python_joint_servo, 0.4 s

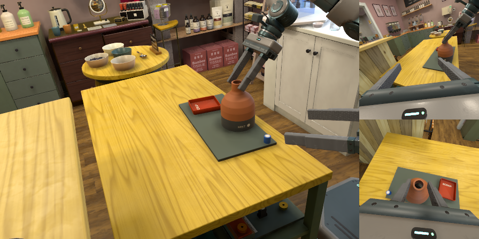R joints -37 137 40 133 65 -55 -85, 604 -253 167, 66 -1 -75, -2 -100 0, 57. L joints 45 38 -25 117 -99 56 -16, 649 88 199, 46 -86 -23, -89 -45 -9, 128. Torso joints 593. Camera 1079 499 568, -28 -82 -51, -91 39 -12
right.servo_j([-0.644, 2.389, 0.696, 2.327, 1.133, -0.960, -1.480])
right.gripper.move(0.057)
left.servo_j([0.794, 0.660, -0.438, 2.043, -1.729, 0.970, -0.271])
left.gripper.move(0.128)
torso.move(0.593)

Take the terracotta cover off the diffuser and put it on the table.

right.servo_j([-0.632, 2.388, 0.702, 2.322, 1.158, -0.961, -1.500])
right.gripper.move(0.027)
